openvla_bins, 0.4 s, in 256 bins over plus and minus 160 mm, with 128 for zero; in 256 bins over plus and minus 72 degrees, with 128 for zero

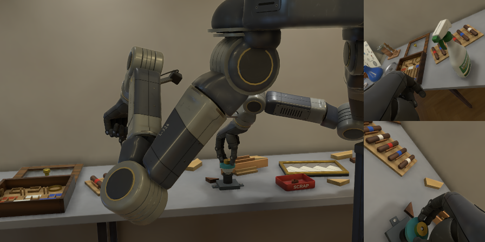R 147 125 1375, 4 98 20, -52 -15 84, 28, tips 15 24 124, 24 66 125, 6 67 125, -10 43 56, -22 42 50. L -128 63 1051, 3 98 20, 60 14 -79, 31, tips 15 -15 124, 15 -78 125, 7 -44 74, -10 -40 66, -21 -39 60. Base. Camera 487, -3 -98 -20

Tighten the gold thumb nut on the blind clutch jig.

128 128 128 125 56 114 71 128 129 128 128 128 128 128 128 128 128 128 128 128 128 128 128 128 128 128 128 128 82 128 128 128 128 128 128 128 128 128 128 128 128 128 128 128 128 128 128
